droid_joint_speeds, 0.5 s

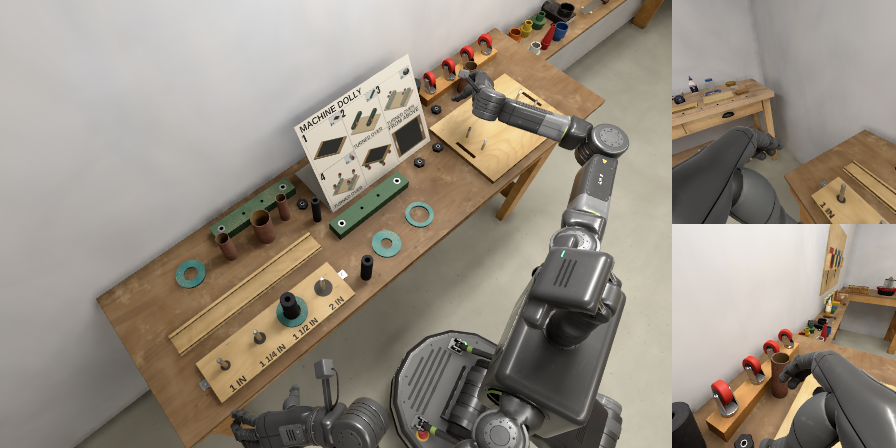R joints 76 88 -66 98 -146 79 -59, 474 -669 153, 57 -23 -79, -15 -97 17, 67, tips 15 6 124, 24 87 125, 6 87 125, -10 40 66, -21 39 60. L joints 77 71 -24 125 -125 109 -88, 446 392 313, 54 -18 -82, -53 -83 -18, 96, tips 15 12 123, 21 -106 124, 4 -106 125, -13 -107 122, -28 -104 102. Torso joints 231. Base. Camera 270 392 1200, 26 -39 -89, -86 -51 -3

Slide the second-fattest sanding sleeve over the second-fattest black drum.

[-0.02, -0.13, 0.07, -0.71, -0.03, -0.23, -0.17, 0.31, 0.000, 0.000, 0.000, 0.000, 0.000, 0.000, 0.000, 0.000, 0.000, 0.000, 0.000, 0.000, 0.000, 0.000, 0.000, 0.00, 0.00, 0.00, 0.00, 0.00, 0.00, 0.00, 0.00, 0.000, 0.000, 0.000, 0.000, 0.000, 0.000, 0.000, 0.000, 0.000, 0.000, 0.000, 0.000, 0.000, 0.000, 0.000, 0.000, 0.000, 0.000, 0.000]
